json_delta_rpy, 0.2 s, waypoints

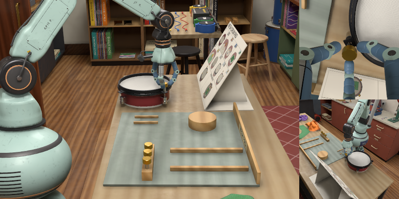R 242 -481 958, 0 -2 -100, 98 -20 0, 31, tips 0 -23 147, 20 11 146, -21 12 147. Base. Camera -1341 -509 1538, 92 5 -38, 4 -100 -3

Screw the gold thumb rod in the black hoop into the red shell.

{"arm": {"position": {"x": 0.0, "y": 0.2, "z": 0.3}, "rotation": {"roll": 0.2, "pitch": 0.7, "yaw": 27.5}, "thumb": {"thumb_x": 0.0, "thumb_y": -0.1, "thumb_z": 0.0}, "index": {"index_x": 0.1, "index_y": -0.2, "index_z": 0.1}, "middle": {"middle_x": -0.1, "middle_y": 0.1, "middle_z": 0.0}}, "base": {"forward": 0.1, "left": 0.1, "turn_left": 0.0}}
